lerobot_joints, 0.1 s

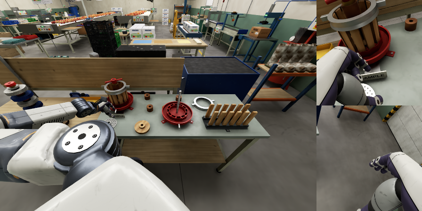R joints 113 67 -61 90 -96 106 -159, 491 -426 548, 0 0 -100, 100 0 0, 96, tips 15 -12 123, 21 106 124, 4 106 125, -13 107 122, -28 104 102. L joints 87 142 -115 118 50 -23 70, 205 633 130, 37 -13 -92, -45 -89 -6, 34, tips 15 -13 124, 15 -80 125, 6 -44 74, -10 -40 66, -22 -39 60. Torso joints 731. Head 50 43. Camera 104 63 648, 48 56 -68, 76 -65 0
{"right_j1.pos": 112.5, "right_j2.pos": 67.2, "right_j3.pos": -60.5, "right_j4.pos": 90.2, "right_j5.pos": -95.7, "right_j6.pos": 106.0, "right_j7.pos": -159.2, "right_grip.pos": 100, "right_thumb_x.pos": 14.9, "right_thumb_y.pos": -12.0, "right_thumb_z.pos": 123.1, "right_index_x.pos": 21.1, "right_index_y.pos": 105.6, "right_index_z.pos": 124.2, "right_middle_x.pos": 3.9, "right_middle_y.pos": 106.3, "right_middle_z.pos": 125.3, "right_ring_x.pos": -12.5, "right_ring_y.pos": 106.7, "right_ring_z.pos": 121.6, "right_little_x.pos": -28.1, "right_little_y.pos": 104.4, "right_little_z.pos": 102.2, "left_j1.pos": 87.4, "left_j2.pos": 142.4, "left_j3.pos": -115.4, "left_j4.pos": 118.5, "left_j5.pos": 49.9, "left_j6.pos": -23.5, "left_j7.pos": 70.4, "left_grip.pos": 36, "left_thumb_x.pos": 15.3, "left_thumb_y.pos": -12.7, "left_thumb_z.pos": 124.3, "left_index_x.pos": 15.2, "left_index_y.pos": -80.3, "left_index_z.pos": 125.5, "left_middle_x.pos": 6.0, "left_middle_y.pos": -43.6, "left_middle_z.pos": 74.3, "left_ring_x.pos": -10.0, "left_ring_y.pos": -40.4, "left_ring_z.pos": 66.2, "left_little_x.pos": -21.5, "left_little_y.pos": -39.0, "left_little_z.pos": 59.5, "t1.pos": 730.7, "pan.pos": 49.6, "tilt.pos": 42.5}

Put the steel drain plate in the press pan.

{"right_j1.pos": 112.5, "right_j2.pos": 67.2, "right_j3.pos": -60.5, "right_j4.pos": 90.3, "right_j5.pos": -95.7, "right_j6.pos": 106.0, "right_j7.pos": -159.2, "right_grip.pos": 100, "right_thumb_x.pos": 14.9, "right_thumb_y.pos": -12.0, "right_thumb_z.pos": 123.1, "right_index_x.pos": 21.1, "right_index_y.pos": 105.6, "right_index_z.pos": 124.3, "right_middle_x.pos": 3.9, "right_middle_y.pos": 106.3, "right_middle_z.pos": 125.3, "right_ring_x.pos": -12.6, "right_ring_y.pos": 106.7, "right_ring_z.pos": 121.6, "right_little_x.pos": -28.1, "right_little_y.pos": 104.3, "right_little_z.pos": 102.2, "left_j1.pos": 91.6, "left_j2.pos": 142.9, "left_j3.pos": -121.5, "left_j4.pos": 111.4, "left_j5.pos": 44.6, "left_j6.pos": -20.8, "left_j7.pos": 78.6, "left_grip.pos": 36, "left_thumb_x.pos": 15.3, "left_thumb_y.pos": -12.6, "left_thumb_z.pos": 124.3, "left_index_x.pos": 14.8, "left_index_y.pos": -80.9, "left_index_z.pos": 125.2, "left_middle_x.pos": 6.1, "left_middle_y.pos": -43.6, "left_middle_z.pos": 73.6, "left_ring_x.pos": -10.1, "left_ring_y.pos": -40.5, "left_ring_z.pos": 66.4, "left_little_x.pos": -21.1, "left_little_y.pos": -39.0, "left_little_z.pos": 58.8, "t1.pos": 731.0, "pan.pos": 49.5, "tilt.pos": 42.5}
